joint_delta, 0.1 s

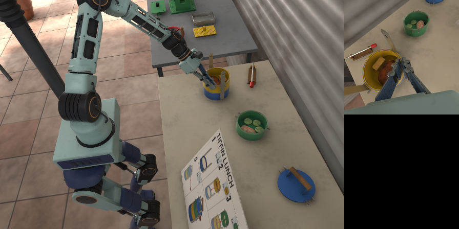R joints -73 47 -37 107 -31 27 106, 525 240 103, 56 -33 -76, -50 -86 1, 6. Torso joints 367. Base. Camera 354 -597 945, -3 64 -77, 99 -10 -12

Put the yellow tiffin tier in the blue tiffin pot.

R498503497502499494504494 B500500500
